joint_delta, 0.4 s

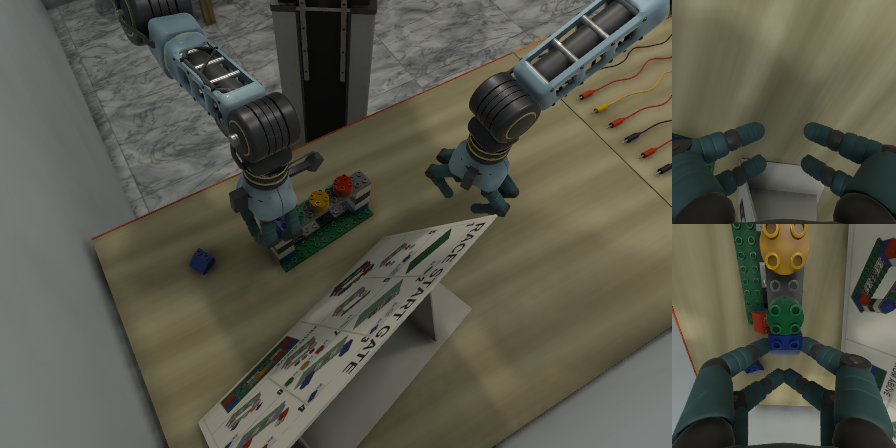R joints 19 3 -40 88 7 -99 0, 436 -58 108, 10 -8 -99, 78 63 3, 25, tips 18 -19 130, 19 22 131, -19 5 126, -19 -5 126. L joints 57 62 -100 111 -122 61 117, 348 259 81, 0 0 -100, 53 85 0, 33, tips 19 25 109, 19 -24 109, -19 -25 109, -19 24 109. Torso joints 842. Base. Camera 795 61 792, -48 -2 -88, -4 100 0

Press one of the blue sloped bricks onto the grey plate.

R499501495505495494503517t500487501i500512500m500515502r500485502 L500502500504499501502499t500500500i500500500m500499500r500501500 B500500500
